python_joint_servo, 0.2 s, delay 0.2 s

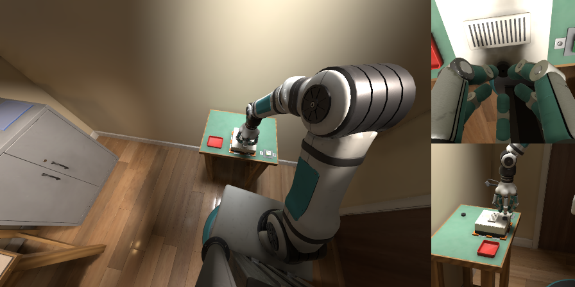R joints -23 24 120 0 36 166, 473 179 124, 0 0 -100, -80 -60 0, 32, tips 0 -24 146, 22 -7 147, 14 19 147, -14 19 147, -23 -7 147. Torso joints 704. Camera 6 209 834, 48 16 -86, 31 -95 0
arm.servo_j([-0.407, 0.413, 2.094, -0.004, 0.632, 2.905])
arm.gripper.move(0.032)
arm.move_thumb(0.000, -0.024, 0.146)
arm.move_index(0.022, -0.007, 0.147)
arm.move_middle(0.014, 0.019, 0.147)
arm.move_ring(-0.014, 0.019, 0.147)
arm.move_little(-0.023, -0.007, 0.147)
torso.move(0.704)

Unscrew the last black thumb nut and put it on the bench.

arm.servo_j([-0.406, 0.466, 2.091, -0.003, 0.584, 2.901])
arm.move_thumb(0.000, -0.025, 0.146)
arm.move_middle(0.014, 0.020, 0.147)
arm.move_ring(-0.014, 0.020, 0.147)
